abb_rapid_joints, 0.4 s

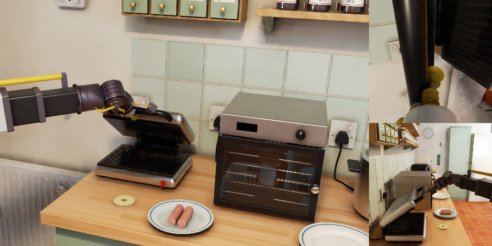R joints 91 94 59 74 45 -58 -162, 147 -725 238, 58 -59 -56, -56 21 -80, 40. Torso joints 715. Camera -1077 -229 638, 83 -46 -30, -47 -88 4
MoveAbsJ [91.4,93.9,59.4,73.9,44.9,-57.7,-162.5], vmax, fine, tool0;
g_MoveTo 40.0;
Set_torso [715.0];

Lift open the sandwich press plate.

MoveAbsJ [89.4,96.2,72.1,86.4,46.9,-55.8,-160.8], vmax, fine, tool0;
